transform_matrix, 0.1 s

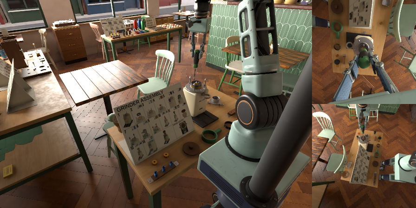R 513 -236 412, 2 -2 -100, 93 36 1, 32. Base. Camera -136 486 734, 68 -46 -57, -58 -82 -3
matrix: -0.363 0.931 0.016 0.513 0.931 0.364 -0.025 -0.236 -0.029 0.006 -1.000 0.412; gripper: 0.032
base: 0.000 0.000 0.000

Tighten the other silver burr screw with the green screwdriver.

matrix: -0.362 0.932 0.017 0.514 0.932 0.362 -0.024 -0.235 -0.029 0.007 -1.000 0.411; gripper: 0.000
